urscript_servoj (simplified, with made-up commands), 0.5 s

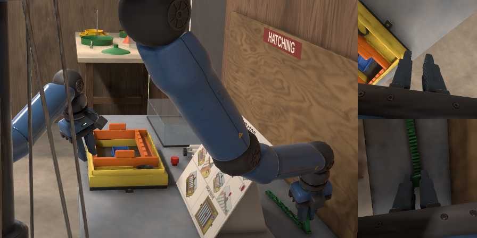R joints 26 33 49 19 -61 111, 666 -433 52, 45 9 -89, 56 -80 20, 14. L joints -8 11 106 0 -94 69, 565 150 164, 37 -5 -93, -81 47 -35, 22. Torso joints 749. Base. Camera -800 -552 710, 91 30 -28, 32 -95 5
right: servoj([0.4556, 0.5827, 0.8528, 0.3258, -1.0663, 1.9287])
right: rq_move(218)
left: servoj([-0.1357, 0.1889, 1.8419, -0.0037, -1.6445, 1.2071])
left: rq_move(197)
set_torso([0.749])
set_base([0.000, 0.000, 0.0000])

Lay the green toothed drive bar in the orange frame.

right: servoj([0.4556, 0.5705, 0.9086, 0.3182, -1.1076, 1.9442])
right: rq_move(255)
left: servoj([-0.1354, 0.1883, 1.8429, -0.0035, -1.6448, 1.2069])
set_base([0.000, 0.000, 0.0004])
